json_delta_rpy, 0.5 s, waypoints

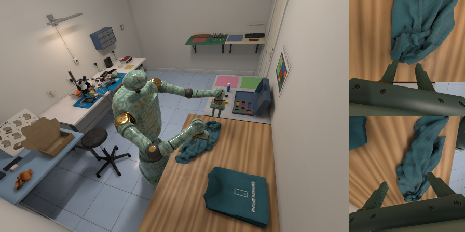R 546 -99 1000, -2 27 -96, -100 5 3, 92. L 593 254 922, -6 -21 -98, -99 16 2, 40. Base. Camera 742 -779 1884, -35 66 -67, 93 35 -14

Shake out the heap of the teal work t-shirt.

{"right": {"position": {"x": 3.7, "y": 14.7, "z": -10.5}, "rotation": {"roll": -0.1, "pitch": -0.7, "yaw": 0.5}, "grip": 0.81}, "left": {"position": {"x": -14.8, "y": -4.5, "z": 11.3}, "rotation": {"roll": 3.6, "pitch": 0.8, "yaw": 19.1}}, "base": {"forward": -0.1, "left": -0.1, "turn_left": 0.0}}
